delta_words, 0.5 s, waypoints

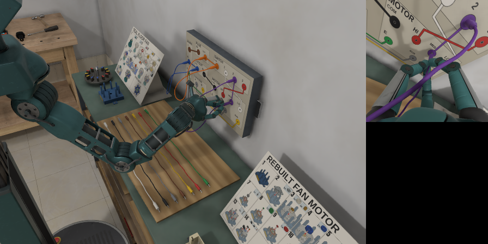R 150 646 891, 83 25 50, 55 -17 -82, 0, tips 0 -3 153, 10 6 152, -8 4 156. Base. Camera 1766, 1 63 77, 100 -2 0

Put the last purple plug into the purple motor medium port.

R right 12 down 2 away 7 tipaway 0 open 16t500518489i481489488m528483479 B501500500
